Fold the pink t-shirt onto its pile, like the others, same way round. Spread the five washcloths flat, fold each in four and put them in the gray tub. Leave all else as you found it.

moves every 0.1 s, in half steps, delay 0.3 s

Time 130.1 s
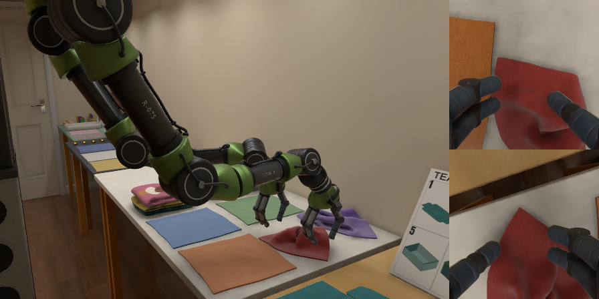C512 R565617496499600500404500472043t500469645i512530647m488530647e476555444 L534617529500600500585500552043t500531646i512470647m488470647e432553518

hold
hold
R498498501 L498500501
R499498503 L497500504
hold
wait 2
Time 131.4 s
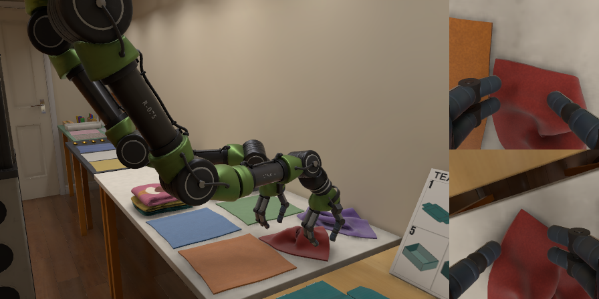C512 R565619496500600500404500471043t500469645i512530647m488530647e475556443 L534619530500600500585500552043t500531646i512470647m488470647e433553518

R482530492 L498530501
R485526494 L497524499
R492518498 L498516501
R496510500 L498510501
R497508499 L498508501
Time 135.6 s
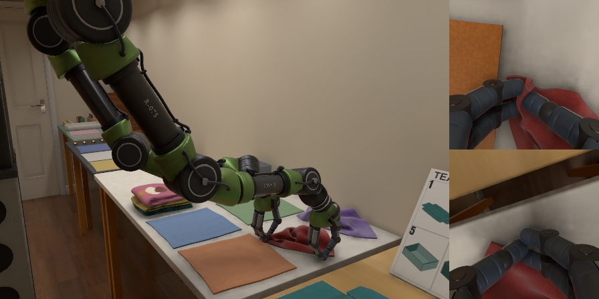C512 R566629495501600500404501472000t500495645i512504647m488504646e477554445 L529629528500600500586500552000t500507641i512492644m488492644e430555517

Rt500529480i500475485m500475485
Rt500530478i500474484m500474484
Rt500528480
R497496499t500523483i500480487m500480487
R496486497t500511492i500491494m500491494
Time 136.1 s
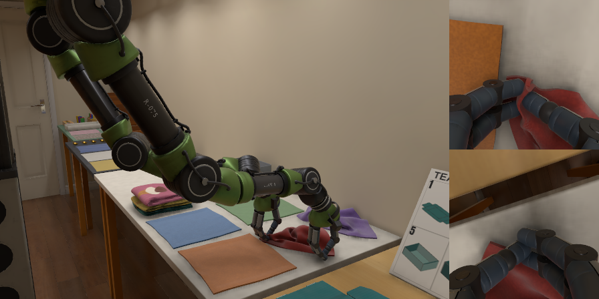C512 R566629495500600500404500472000t500501643i512500645m488500645e477554445 L529629528500600500586500552000t500507641i512492644m488492644e430555517

R497476495t500496502i500504502m500504502
R497470495t500478507i500520505m500520505
R497468495t500485507i500513505m500513505
R498472501t500478506i500520504m500520504
R499478507t500484506i500514505m500514505
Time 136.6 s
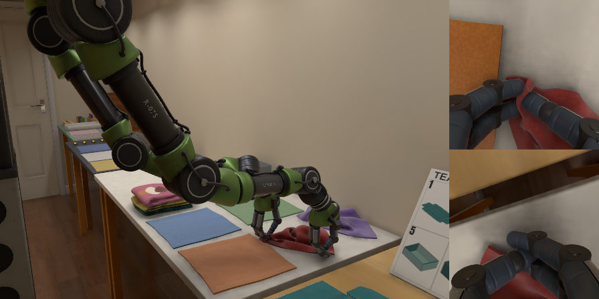C512 R566627495501600500404501472000t500506639i512495642m488495642e476555444 L529629528500600500586500552000t500507641i512492644m488492644e430555517

R500482513t500475506i500522505m500522505
R499486514t500482507i500516506m500516506
R499486514t500473507i500525507m500525507
R499486514t500480508i500519508m500519508
R499484514t500471508i500526508m500526508
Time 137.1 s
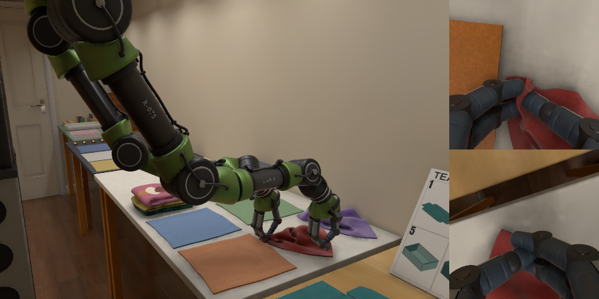C512 R566623496501600500404500472000t500504637i512496640m488496640e476555444 L529629528500600500586500552000t500507641i512492644m488492644e430555517

R499486514t500479508i500520509m500520509
R499486514t500470508i500527509m500527509
R499486514t500481506i500519507m500519507
R499484514t500486502i500515502m500515502
R499486514t500487501i500515500m500515500
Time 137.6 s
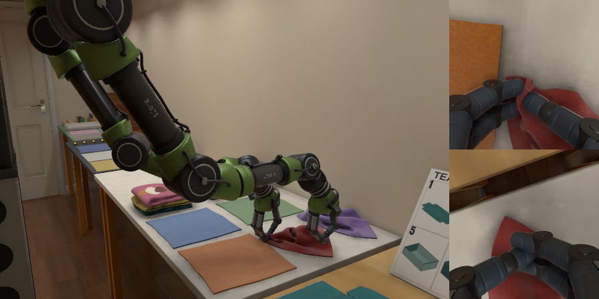C512 R566620499501600500404500472000t500494640i512505644m488505644e477554446 L529629528500600500586500552000t500507641i512492644m488492644e430555517

R499488510
Ri500508499m500508499
hold
hold
Rt500501500
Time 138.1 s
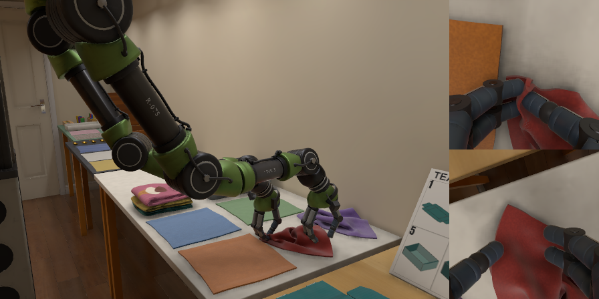C512 R566617502501600500404500472045t500468645i512530648m488530648e478553447 L529629528500600500586500552000t500507641i512492644m488492644e430555517

Rt500501500i500499500m500499500
R499500498500508500500t500502500i500498499m500498499
R499504498502522499500t500506499i500494499m500494499
R499506498504534500500t500502500i500498500m500498500
R498508496504540500500t500507499i500494499m500494499
R498508496504542498500t500499501i500501501m500501501
R496508497502544499500i500501500m500501500
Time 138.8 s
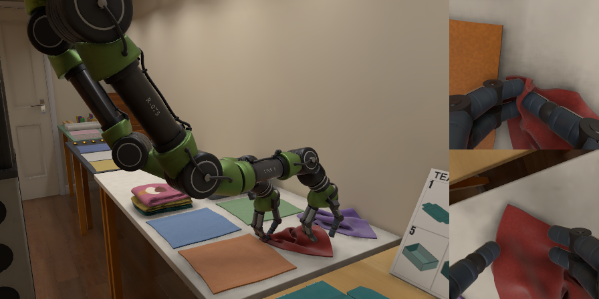C512 R566618501501600500402501479041t500470645i512529646m488529646e478553448 L529629528500600500586500552000t500507641i512492644m488492644e430555517

R497508499502544499500
R497508499502544499500
R498508496504542498500i500499500m500499500
R498508496504542498500i500499500m500499500
R497508495504542498500t500503499
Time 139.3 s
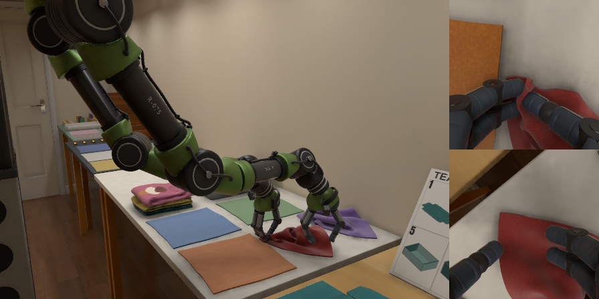C512 R566620501501600503401501511041t500470646i512529646m488529646e479551450 L529629528500600500586500552000t500507641i512492644m488492644e430555517

R496508497503544501500t500501500
R496508497503544501500t500503500i500499500m500499500
R497508499502544499500t500506499i500495499m500495499
R496510497502534499500t500500501i500499500m500499500
R499514498502520499500t500498500
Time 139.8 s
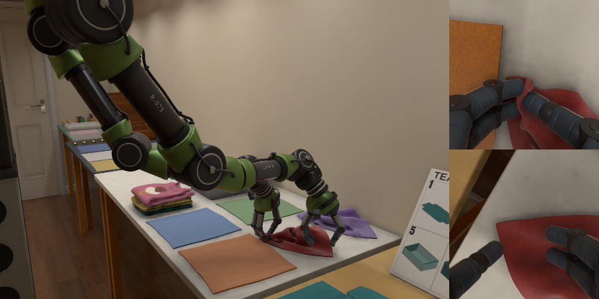C512 R566622500503600505409501542039t500472645i512528646m488528646e481549453 L529629528500600500586500552000t500507641i512492644m488492644e430555517

R499518498
R499520498
R497518499
R497514499
R497510499
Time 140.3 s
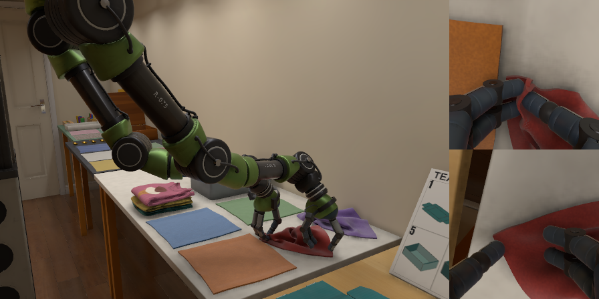C512 R566625500504600505419500558037t500472645i512526646m488526646e483547456 L529629528500600500586500552000t500507641i512492644m488492644e430555517

R497508499
R497508499
R497508499
R497508499
Ri500501501
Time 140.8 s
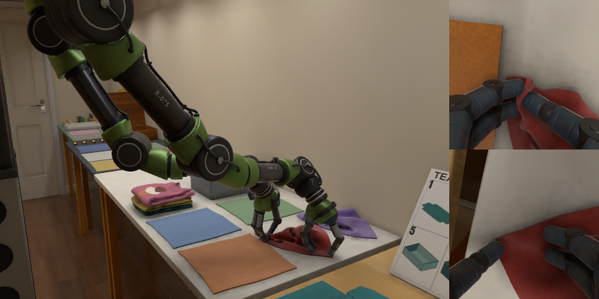C512 R566628500504600506419500558038t500472645i512527646m488527646e484546456 L529629528500600500586500552000t500507641i512492644m488492644e430555517

hold
hold
R497506499t500504499i500498500m500497499
R494506501t500515495i500490498m500489497
Rt500526490i500481495m500480494
R492506502t500530486i500476492m500476492
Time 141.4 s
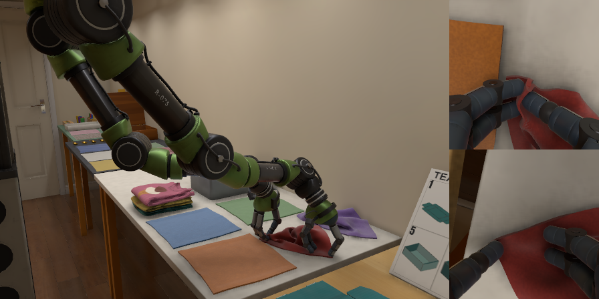C512 R566629500504600506419500558038t500472645i512526646m488526646e485545457 L529629528500600500586500552000t500507641i512492644m488492644e430555517

R492504502t500522489i500479493m500480493
R492500502t500511496i500485496m500487496
R492498502t500507499i500490498m500490498
Rt500508498m500490497
R492500502t500508498m500490497
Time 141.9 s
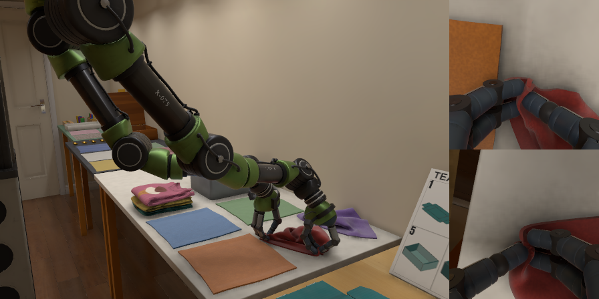C512 R565630501504600506419500558000t500495637i512510642m488510642e484546457 L529629528500600500586500552000t500507641i512492644m488492644e430555517

R492502502i500491497m500489496
R490502503t500509497
R490502503t500512494i500488495m500486494
R490502503t500516492i500485493m500483492
R490502503t500517490i500484492m500482491
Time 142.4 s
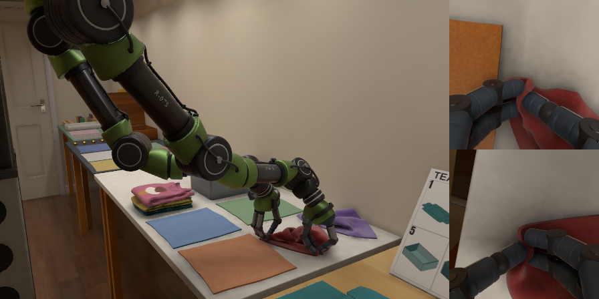C512 R564629502504600505419500558000t500494640i512509643m488509644e483546457 L529629528500600500586500552000t500507641i512492644m488492644e430555517

R490502503t500519490i500483492m500481491
R490502503t500519489i500483492m500481490
hold
Rt500519489i500483492m500480490
hold
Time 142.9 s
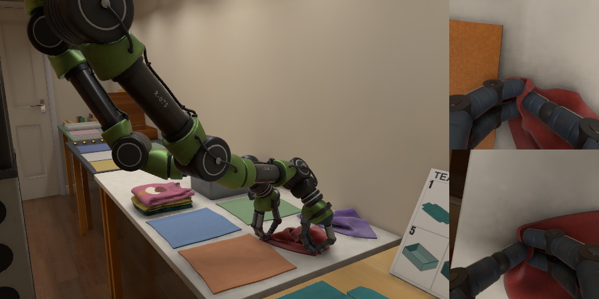C512 R563629502504600505419500558000t500495640i512507643m488509644e483547457 L529629528500600500586500552000t500507641i512492644m488492644e430555517

hold
hold
Rt500520488i500483491
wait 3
R495490498501500497500 L499488503502500499500
R495476496503500496500 L501476506503500496500
R494464494503498494500 L503464510
R495458491503498494500 L503460510503500494500
R495458491503498494500 L506458511
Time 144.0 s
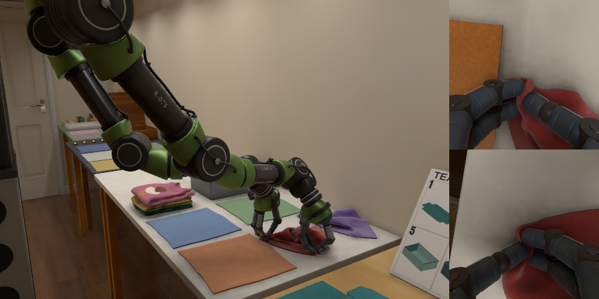C512 R562629502505600506419501558000t500495640i512507643m488508645e481548456 L530628528500600500586500552000t500507641i512492644m488492644e429555517

R494460489503498494500 L504460511504500495500
R495460491503498494500 L506458511504500495500
R495460491503498494500 L506460511503500494500
R496460493503498494500 L506460511502500495500
R496458493502498492500 L504458511502500495500m500519491
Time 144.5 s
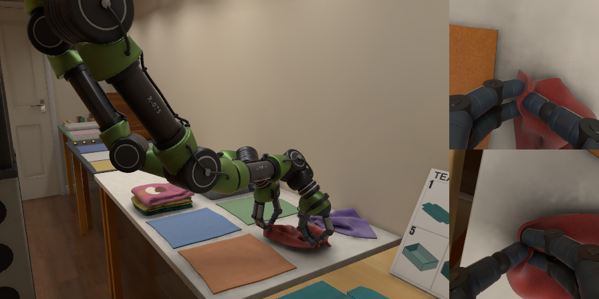C512 R562620501509599508418503557000t500495640i512507643m488508645e476553451 L531620530504600503585495552000t500507641i512492644m488492644e427556517

R492450498503498489500 L501450515503500494500
R488440502504496486500 L500440521504500491500
R485432506505496484500 L497434524506500490500
R486430508505496484500i500482491 L496430525506500490500
R484430509505496484500 L496430525506500490500
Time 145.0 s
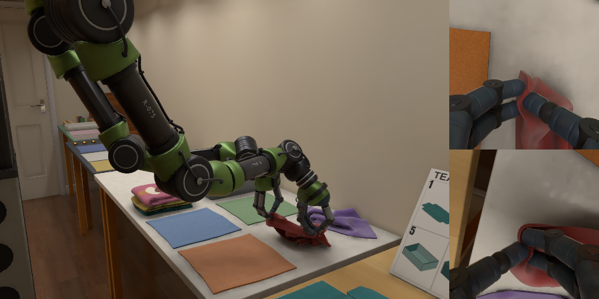C512 R561611500515598511417507556000t500495640i512507643m488508645e471556447 L532611533508600505585491552000t500507641i512492644m488492644e426557518

R484430509505496484500 L496428525506500490500
R484430509505496484500 L496430525506500490500
R486430508505496484500 L496430525506500490500
R484430509505496484500t500519489i500488494m500479490 L497430524506500490500i500519491
R484432509503496485500 L495430523506500490500
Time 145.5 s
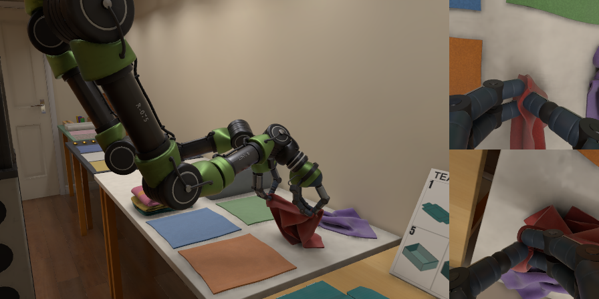C512 R559596502527595515417515554000t500497640i512502642m488509645e465559444 L532596539516598509584482551000t500507642i512492644m488492644e423558519

R477436508505496484500 L486434521508500489500
R468440508506496485500t500519488i500487493m500478489 L476440518507500487500
R461444508506496485500m500477488 L467444515507500487500
R457444510506496485500t500519488 L462444514507500487500t500477486
R457444510505496484500 L462444514507500487500
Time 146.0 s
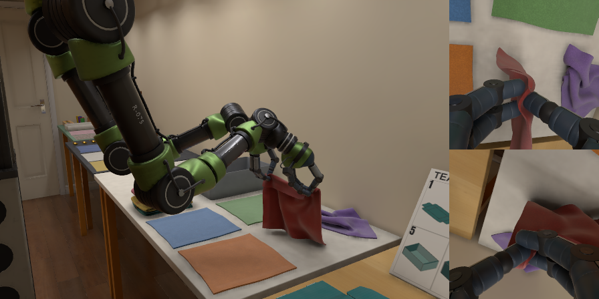C512 R555582504537591520417523552000t500497640i512501642m488509645e461561443 L531582544524596513582473550000t500507642i512492644m488492644e421559520

R459446509505496484500 L463446516507500487500
R459446509506496485500 L465446515507500487500
R461450508506498485500 L466450514508500489500
R472464506504498491500 L475462509
hold
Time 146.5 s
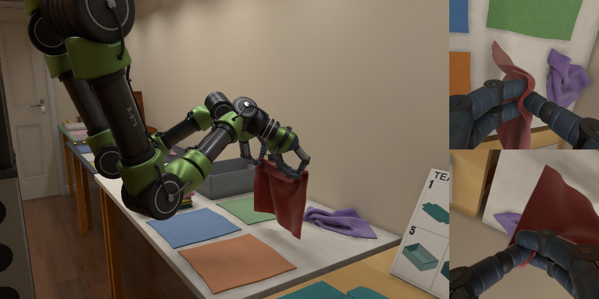C512 R547570506547585525419530550000t500497640i512501642m488509645e455562440 L524570547533593518579463548000t500507642i512493644m488492644e413562520

L496494500502500499500
hold
hold
L497498499
hold
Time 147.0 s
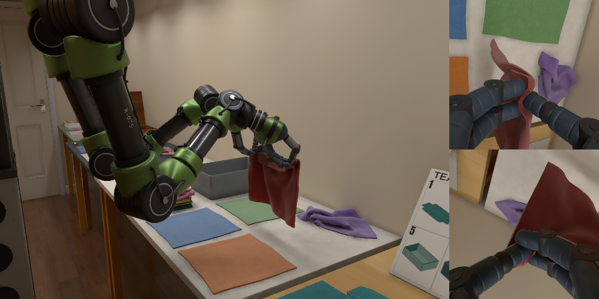C512 R543564507550582527420533550000t500497640i512501642m488509645e454563439 L520564549537591520578458547000t500507642i512493644m488492644e411562520

hold
R498498496
R498498496 L497498499
hold
hold
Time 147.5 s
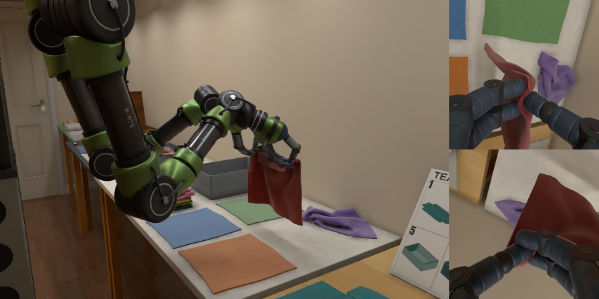C512 R543564507550582527420533550000t500497640i512501642m488509645e454563439 L520564549537591520578458547000t500507642i512493644m488492644e411562520

hold
R488484495501500497500 L489484492502500495500
R479470491502500495500 L482470487502500492500
R473460488503500494500 L474458482504500491500
R471456484503500494500 L472454481504500491500
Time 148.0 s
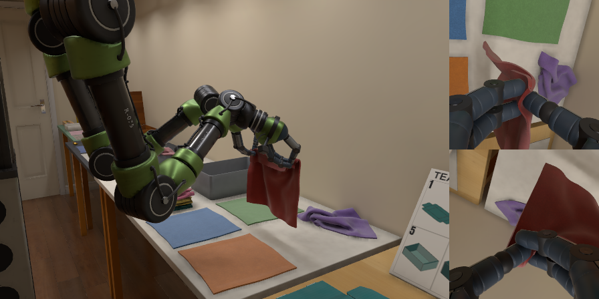C512 R543564507550582527420533550000t500497640i512501642m488509645e453563439 L520564549537591520578458547000t500507642i512493644m488492644e411563520

R472456486503500494500 L473456480505500493500
R472456486503500494500 L474456482504500491500
R473456488503500494500 L476456481506500490500
R473458488503500494500 L476458481504500491500
R479470491 L482470487503500494500
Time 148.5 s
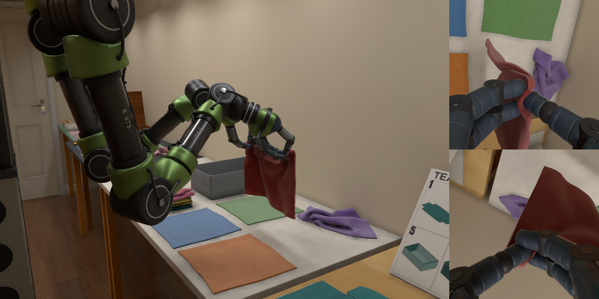C512 R538556504554579529421535551000t500497640i512501642m488509645e451564437 L515555545542588523575452546000t500507642i512493644m488492644e407563518

hold
hold
hold
hold
hold
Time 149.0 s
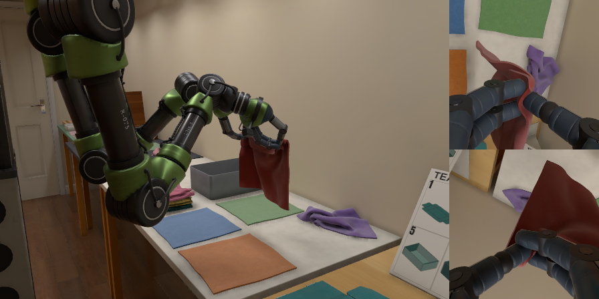C512 R534549502556577530422537551000t500497640i512501642m488509645e450564437 L512549543547585525572447545000t500507642i512493644m488492644e405564517

hold
L498500496
hold
hold
L499498498
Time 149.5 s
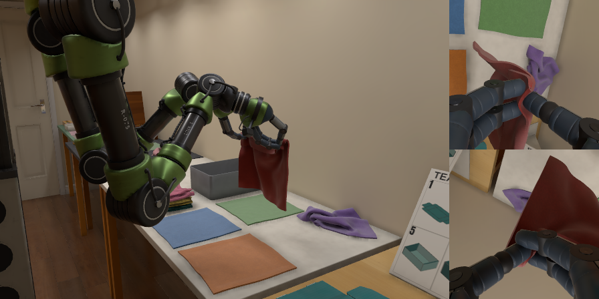C512 R534549502556577530422537551000t500497640i512501642m488509645e450564437 L512549543547585525572447545000t500507642i512493644m488492644e405564517

hold
hold
B500501500
B500505500
B500511500
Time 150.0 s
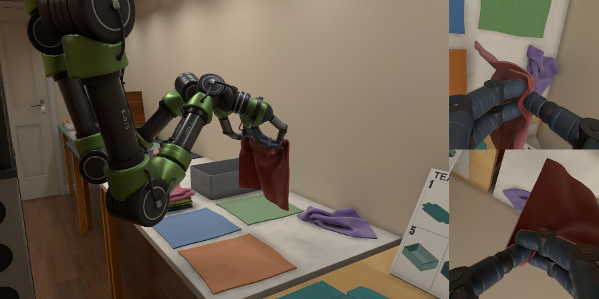C512 R534549502556577530422537551000t500497640i512501642m488509645e450564437 L512549542547585525572447545000t500507642i512493644m488492644e406564517

B499517500
B499522500
B499527499
B499533499
B498538500
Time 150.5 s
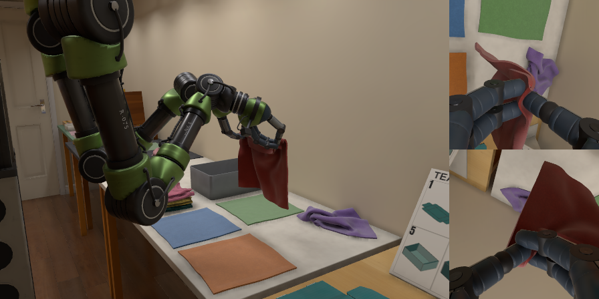C512 R531549506556577531422537551000t500497640i512501642m488509645e446564442 L510549546546585525572447545000t500507642i512493644m488492644e402564523

B498542500
B498547499
B498551499
B498555499
B498558499
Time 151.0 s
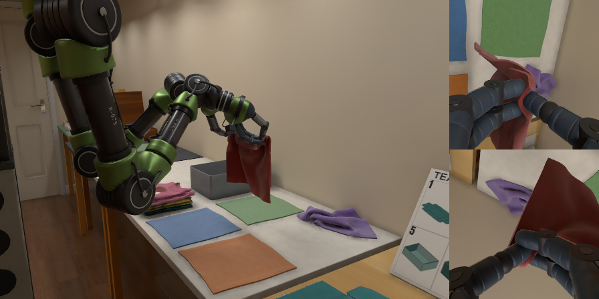C512 R521549523556577530422537551000t500497640i512501642m488509645e435564460 L500549563547585525572447544000t500507642i512493644m488492644e391564541

B498562499
B498565499
B498567499
B497569499
B497570499
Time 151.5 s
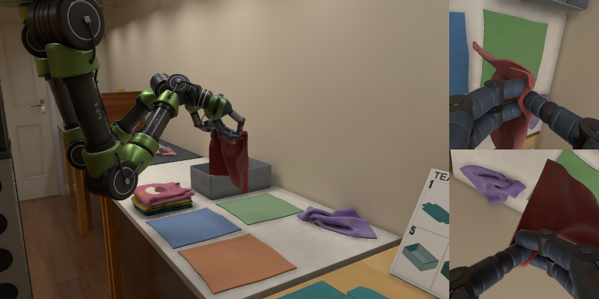C512 R505549550557577530423537552000t500497640i512501642m488509645e419564488 L484549590547585525572447544000t500507642i512493644m488492644e375564569

B497571499
B497572499
B497573499
B498572499
B498571500
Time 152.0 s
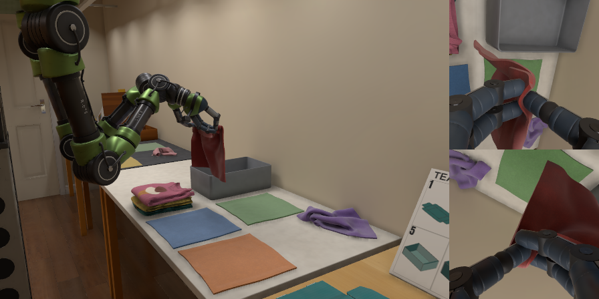C512 R486549582557577530423537552000t500497640i512501642m488509645e399564520 L465549622547585525573447544000t500507642i512493644m488492644e356564602

B497570499
B497569499
B497567499
B498564499
B498561499
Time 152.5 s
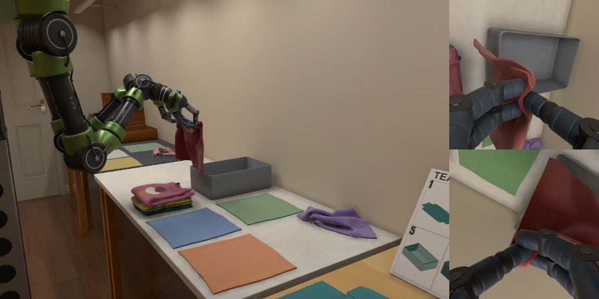C512 R466549615557577529423537552000t500497640i512501642m488509645e380564553 L445549655547585524573447544000t500507642i512493644m488492644e336564635

B498558499
B498555499
B498551500
B498547500
B498542499
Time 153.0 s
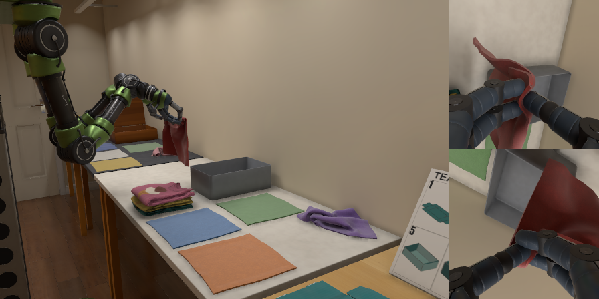C512 R449549644557577529423537552000t500497640i512501642m488509645e363564581 L429549684547585524573447544000t500507642i512493644m488492644e320564663

B498537499
B499532500
B499527500
B499521500
B499516500
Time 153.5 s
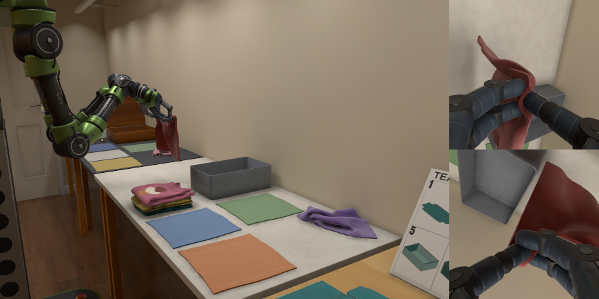C512 R437549664557577529423537553000t500497640i512501642m488509645e352564600 L417549704547585524573447543000t500507642i512493644m488492644e309564682

B500510500
B500505499
hold
hold
hold
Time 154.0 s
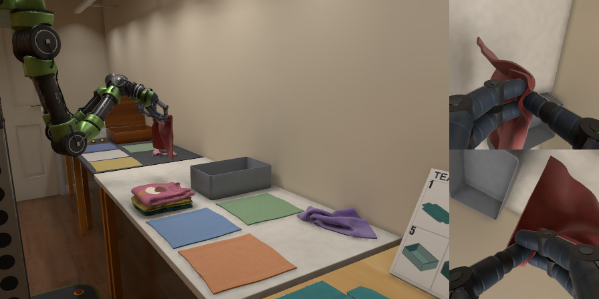C512 R433549671557577529423537553000t500497640i512501642m488509645e348564607 L412549712547585524573447543000t500507642i512493644m488492644e305564688

hold
hold
hold
hold
hold
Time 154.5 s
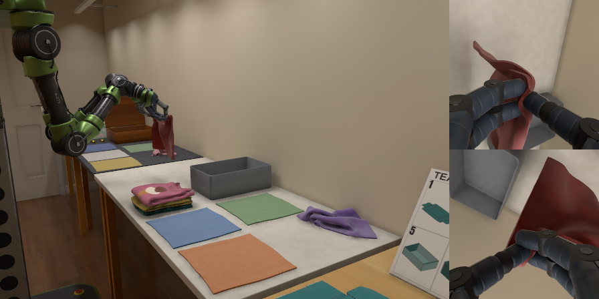C512 R433549671557577529423537553000t500497640i512501642m488509645e348564607 L413549711547585524573447543000t500507642i512493644m488492644e305564688

hold
hold
hold
hold
hold
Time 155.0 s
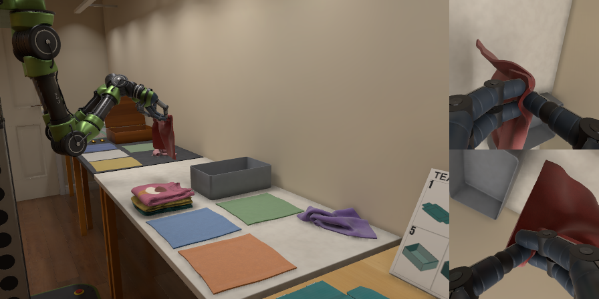C512 R433549671557577529423537553000t500497640i512501642m488509645e348564607 L413549711547585524573447543000t500507642i512493644m488492644e305564688

hold
hold
hold
hold
hold
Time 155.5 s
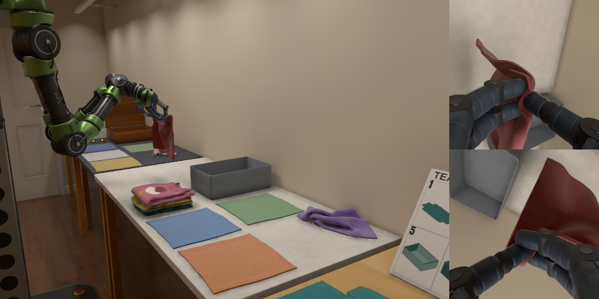C512 R433549671557577529423537553000t500497640i512501642m488509645e348564607 L413549711547585524573447543000t500507642i512493644m488492644e305564688

hold
hold
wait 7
R518510515 L517510514
R538520532 L535520531500498500500
R556528545503502501500 L549528544499496498500
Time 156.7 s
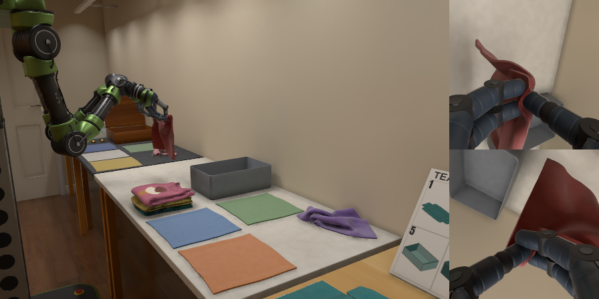C512 R433549671557577529423537553000t500497640i512501642m488509645e348564607 L413549711547585524573447543000t500507642i512493644m488492644e305564688

R560530547 L554530548
R560530547503502501500 L555530547499496498500
R557530546 L553530546
R557528546503502501500 L552530545499498498500
R557530546 L550530546499498498500
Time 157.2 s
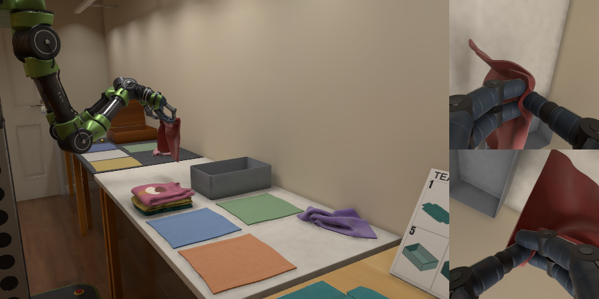C512 R444555679557577529424536554000t500497640i512501642m488509645e354562613 L423555720547585525572447545000t500507642i512493644m488492644e311562690

R557528546504502500500 L553530546499496498500
R553532544 L549532544
R530540527501500502500 L528540526500498500500
R501550506498500505500 L498550505498500501500
R479558491497500506500 L479558491497500504500
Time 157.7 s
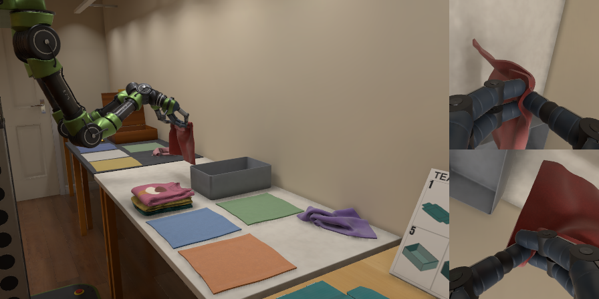C512 R457562690557577530424534556000t500497640i512501642m488509645e361558621 L434562730546585525571448547000t500507642i512493644m488492644e319560694

R469560485497500506500 L471560484
R464558481495500507500 L464558481498500505500
R461554478496500509500 L461554478497500506500
R458550477494500510500 L458552477495500507500
R457550476495500512500 L455550477495500507500
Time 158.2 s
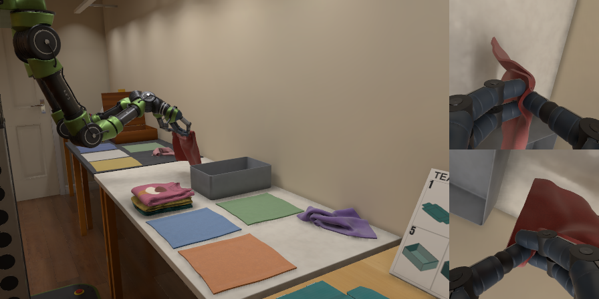C512 R454574689553580528423532555000t500497640i512501642m488509645e359559618 L432574729544586524572450548000t500507642i512493644m488492644e314562693

R455548477494500510500 L453548476498500508500
R454548475494500510500 L453548476498500508500
R453548476494500510500 L454548475496500509500
R454548475495500512500 L454548475495500507500
R454548475495500512500 L454548475495500507500
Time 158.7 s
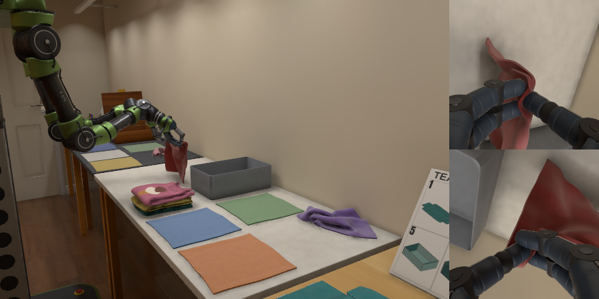C512 R445585685547585525421529554000t500497640i512501642m488509645e354562613 L422585724539590521575456550000t500507642i512493644m488492644e304564691

R454546475494500510500 L454546475495500507500
R454544475494500510500 L453546476496500509500
R453544476494500510500 L453546476496500509500
R453544476495500512500 L453544476496500509500
R453544476495500512500 L453544476496500509500
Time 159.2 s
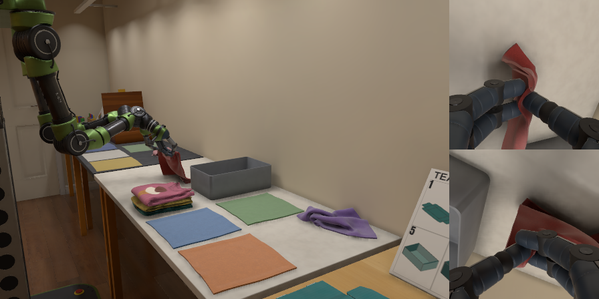C512 R436596679540589521418524552000t500497640i512501642m488509645e349564607 L413596719534592518577462551000t500507642i512493644m488492644e296566689

R454544475494500510500 L454544475496500509500i500519490m500519490
R454544475494500510500 L454546475496500509500
R454546475494500510500 L454546475495500507500
R453544476494500510500 L453544476495500507500
R453540476494500510500 L453540476495500507500
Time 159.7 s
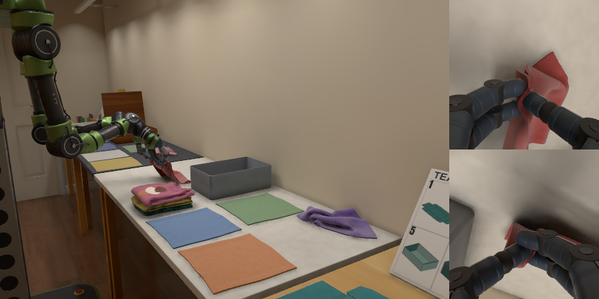C512 R426606674533593517417520552000t500497640i512501642m488509645e344565602 L403606714528595515579469552000t500507642i512493644m488492644e288566688

R454534475496500509500 L453534476496500509500
R454530475496500509500 L454532475498500508500
R454530475496500509500 L454530475497500506500
R455530477496500509500 L454530475495500507500
R455530477494500510500 L455530477495500507500
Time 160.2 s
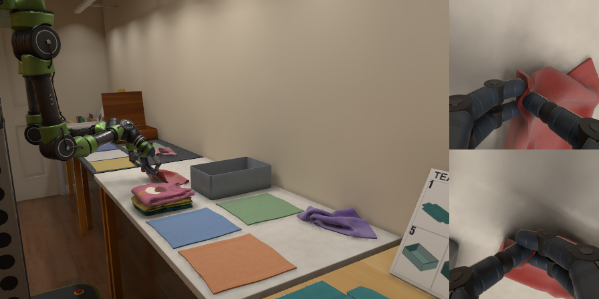C512 R416614669526595514415516551000t500497640i512501642m488509645e340566597 L393614709522597512581475553000t500507642i512493644m488492644e280566688

R455530477494500510500 L455530477496500509500
R455528477494500510500 L455528477496500509500
R461524478496500509500 L459522479
R464518481 L464518481497500506500
R468514483498500505500 L468514483
